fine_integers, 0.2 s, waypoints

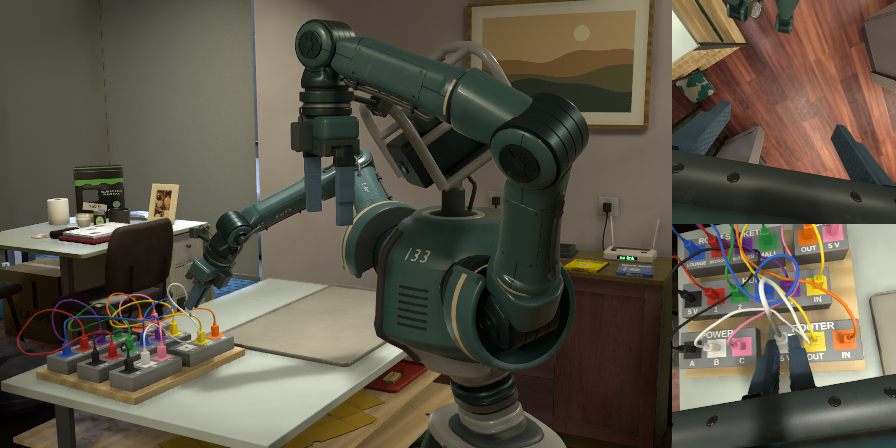R 362 -593 155, 39 -39 -83, -70 -71 1, 11. L 305 178 471, 0 0 -100, 0 100 0, 110. Base. Camera 645 1169 633, -33 -93 -17, -94 34 -1
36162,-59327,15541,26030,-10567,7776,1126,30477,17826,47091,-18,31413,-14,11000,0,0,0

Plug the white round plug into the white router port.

36785,-59041,11951,24426,-11319,8996,20,30478,17794,47095,-18,31415,-13,11000,-3,0,1
